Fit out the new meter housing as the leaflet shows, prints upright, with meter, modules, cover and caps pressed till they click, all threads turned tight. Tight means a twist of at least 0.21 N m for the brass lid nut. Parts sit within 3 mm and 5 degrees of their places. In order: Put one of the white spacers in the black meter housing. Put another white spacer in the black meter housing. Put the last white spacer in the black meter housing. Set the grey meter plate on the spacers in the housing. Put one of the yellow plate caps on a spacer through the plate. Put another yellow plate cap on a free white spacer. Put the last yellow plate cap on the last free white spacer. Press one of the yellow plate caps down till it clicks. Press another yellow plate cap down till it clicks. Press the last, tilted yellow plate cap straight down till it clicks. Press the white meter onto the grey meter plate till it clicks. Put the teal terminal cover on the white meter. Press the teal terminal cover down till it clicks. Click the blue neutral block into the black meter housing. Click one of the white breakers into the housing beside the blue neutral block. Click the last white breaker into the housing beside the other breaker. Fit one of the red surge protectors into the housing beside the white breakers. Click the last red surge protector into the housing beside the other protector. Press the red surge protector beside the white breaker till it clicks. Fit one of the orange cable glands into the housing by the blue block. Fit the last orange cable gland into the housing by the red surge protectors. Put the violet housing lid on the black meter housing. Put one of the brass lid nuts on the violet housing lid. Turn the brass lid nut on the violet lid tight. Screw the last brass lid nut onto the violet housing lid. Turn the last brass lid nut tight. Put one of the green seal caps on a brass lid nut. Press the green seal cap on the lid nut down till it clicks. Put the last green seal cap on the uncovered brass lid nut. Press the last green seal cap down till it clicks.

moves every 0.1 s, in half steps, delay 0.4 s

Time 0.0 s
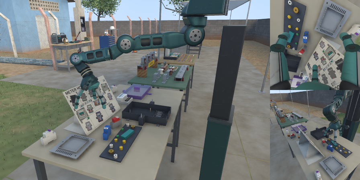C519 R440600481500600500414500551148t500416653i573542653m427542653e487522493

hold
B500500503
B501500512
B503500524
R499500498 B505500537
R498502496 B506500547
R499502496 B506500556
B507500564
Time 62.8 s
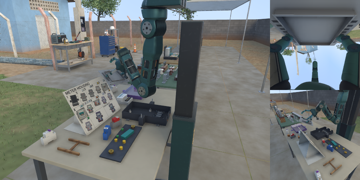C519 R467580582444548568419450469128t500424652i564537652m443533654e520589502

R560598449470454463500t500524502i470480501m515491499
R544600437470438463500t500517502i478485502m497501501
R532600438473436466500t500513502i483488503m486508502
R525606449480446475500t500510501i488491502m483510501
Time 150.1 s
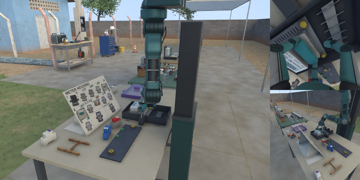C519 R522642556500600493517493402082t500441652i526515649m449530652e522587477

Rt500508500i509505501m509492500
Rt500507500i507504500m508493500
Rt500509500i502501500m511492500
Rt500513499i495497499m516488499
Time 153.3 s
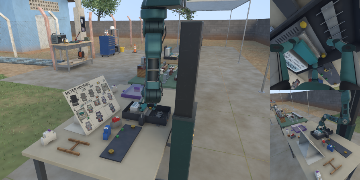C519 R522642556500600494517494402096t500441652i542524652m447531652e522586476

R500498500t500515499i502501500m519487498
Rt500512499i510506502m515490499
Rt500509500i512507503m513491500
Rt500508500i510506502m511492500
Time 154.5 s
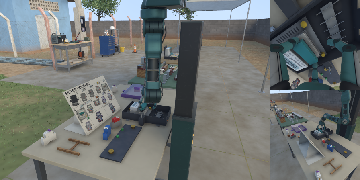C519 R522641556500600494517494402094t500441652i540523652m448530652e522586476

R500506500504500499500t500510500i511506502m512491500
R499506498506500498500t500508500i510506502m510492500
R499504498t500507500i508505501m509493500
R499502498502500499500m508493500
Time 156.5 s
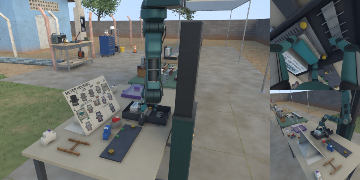C519 R522644556501600498516498401118t500430653i554531653m440535652e522586474

hold
R500496500
R500486500
R500478500
R500478500
R500484500
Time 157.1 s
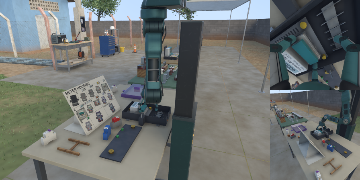C519 R522644556501600498517498401119t500432653i558534652m441534652e522586474

hold
hold
hold
R498486501500498500500t500505500i495497500m505497500
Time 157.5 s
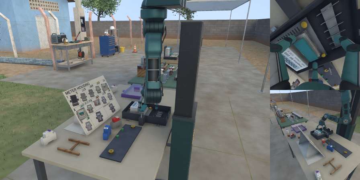C519 R522640556501600498516498401119t500432653i558534652m441534652e522586474

R494472502502494499500
R478470509502480501500m505497500
R464478513501466502500t500502500i495497500m505497500
R467498514501466502500t500502500i495497500m505497500
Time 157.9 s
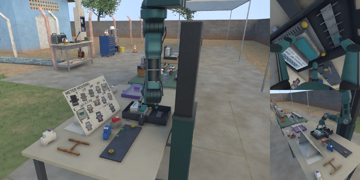C519 R522639556501600498517497401119t500432653i558534652m441534652e522586474

R476514509501476504500t500502500m505497500
R487514504t500503500i495497500m505497500
Rt500504500i495497500m505497500
R500502500500500500500t500504500m505497500
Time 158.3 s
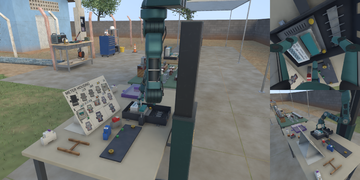C519 R517634558501600499534499406107t500437653i552530652m447530652e523587477

Rt500504500i495497500m505497500
R500500500t500504500i496497500m505497500
Rt500504500i496497500m504497500
Rt500504500i496498500m504498500
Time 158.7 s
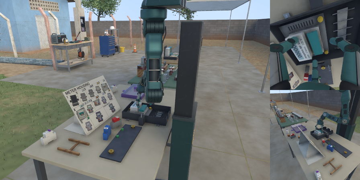C519 R514636559500600500541500409095t500440652i547527652m453527652e523587477

Rt500505500i496498500m504498500
Rt500505500i496498500m504498500
Rt500505500i496498500m504498500
Rt500505500i496498500m504498500
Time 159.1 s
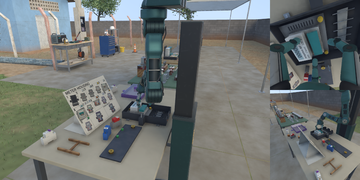C519 R514636559500600500541500409084t500445652i542524652m458524652e523587477

Rt500505500i496498500m504498500
Rt500505500i496498500m504498500
Rt500505500i496498500m504498500
Rt500505500i496498500m504498500
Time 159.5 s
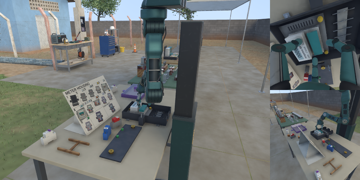C519 R514636559500600500541500409074t500451652i538522652m463522652e524587477

Rt500505500i496498500m504498500
Rt500505500i496498500m504498500
Rt500505500i496498500m504498500
Rt500505500i496498500m504498500
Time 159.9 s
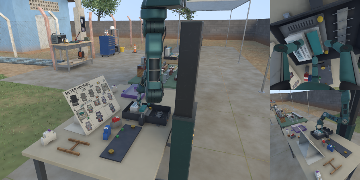C519 R514636559500600500541500409064t500457653i534519652m467519652e523587477

Rt500505500i496498500m504498500
Rt500505500i496498500m504498500
Rt500505500i496498500m504498500
Rt500505500i496498500m504498500
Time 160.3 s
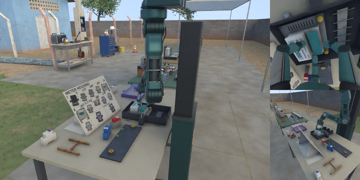C519 R514636559500600500541500409053t500463653i529517652m471517652e524587477

Rt500505500i496498500m504498500
Rt500505500i496498500m504498500
Rt500505500i496498500m504498500
Rt500505500i496498500m504498500
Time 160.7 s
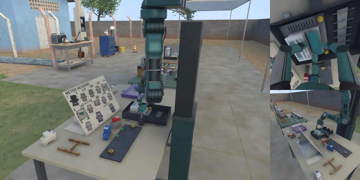C519 R514636559500600500541500409042t500469652i525514652m476514652e524587477

Rt500505500i496498500m504498500
Rt500505500i496498500m504498500
Rt500505500i496498500m504498500
Rt500505500i496498500m504498500
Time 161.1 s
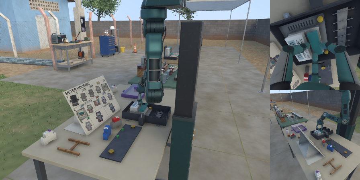C519 R514636559500600500541500409031t500475652i521512652m480512652e523587477

Rt500505500i496497500m504498500
Rt500505500i496497500m504498500
Rt500505500i496497500m504498500
Rt500505500i495497500m504498500
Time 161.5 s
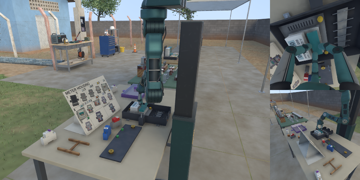C519 R514636559500600500541500409021t500482652i516509652m484509652e523587477

R500502500t500505500i495497500m504498500
R500510500t500505500i495497500m504497500
R500518500t500505500i495497500m504497500
R500514500t500504500i496497500m505497500
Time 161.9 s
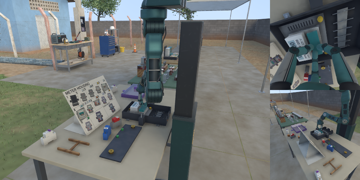C519 R514636559500600500541500409010t500488653i512507653m488507652e523587477

Rt500503499i496498498m503498499
Rt500506497i493496496m506496496
Ri493496496m506496496
R500500500i493496496
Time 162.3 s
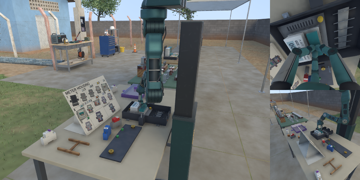C519 R514638559500600499541500409001t500492653i507504654m492505653e523587477

R500504500
R500510500
R500512500
R500512500
R499518498t500521488i475486482m524486482
R499522498t500534474i460477459m539478460
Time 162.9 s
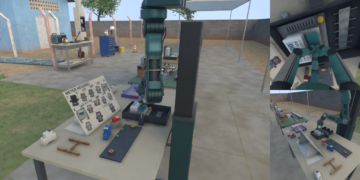C519 R514639559500600500541500409000t500493653i507504653m493504653e523587477

R499526498t500541463i455474442m545474443
R499530498t500540464m544475445
R499532496i456474444
R499500502500500500500
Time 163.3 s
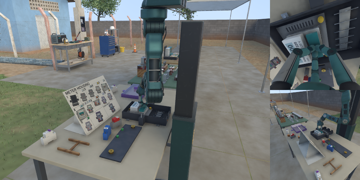C519 R514640559500600501540501409000t500494653i506503653m494503652e523587477

hold
hold
hold
hold
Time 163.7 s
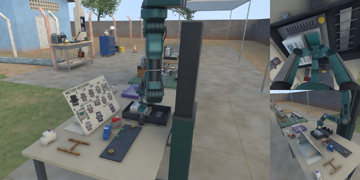C519 R514640559500600501541502409000t500495652i505503652m495503652e524587477

hold
R500492500
R501482502
R501476502
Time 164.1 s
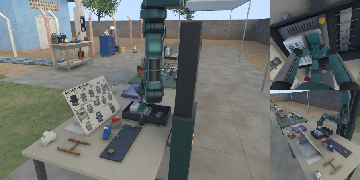C519 R514640560500600501540501409000t500495652i505503652m495503652e523587477

R500478500
R499488498
hold
hold
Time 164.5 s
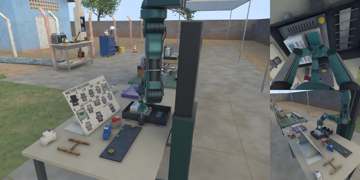C519 R514638560500600501541501409000t500495652i505503652m495503652e523587477

hold
R490486501500494500500t500534471i460477453m539478454
R472476498500484500500t500509489i482490481m517490482
R442482488498466501500t500476499i517510499m482510499
